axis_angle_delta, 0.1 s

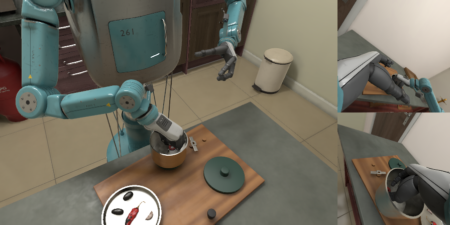R 442 -40 60, -7 12 -99, 84 55 1, 12, tips 15 28 124, 15 66 125, 7 44 74. L 335 153 239, 9 -100 -3, -99 -9 13, 96, tips 15 12 123, 21 -106 124, 4 -106 125. Base. Camera 818 -258 633, -62 34 -70, 47 88 0

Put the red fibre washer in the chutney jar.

right position: -0.1 0.2 -1.1; rotation: 0.58 0.53 0.62 0.2; gripper: 1.3; thumb: 0.0 0.0 0.0; index: 0.0 0.1 0.1; middle: 0.0 0.0 0.0
left position: 0.0 0.0 0.0
